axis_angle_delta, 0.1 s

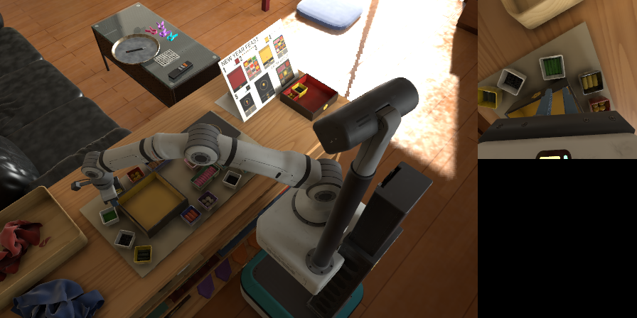R 594 484 110, 1 0 -100, 94 -34 1, 20. Base. Camera -212 643 1308, 42 -41 -81, -70 -71 0

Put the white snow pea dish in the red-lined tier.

position: 0.2 3.6 -2.1; rotation: 0.00 0.00 1.00 3.0
base: 0.0 0.0 0.0
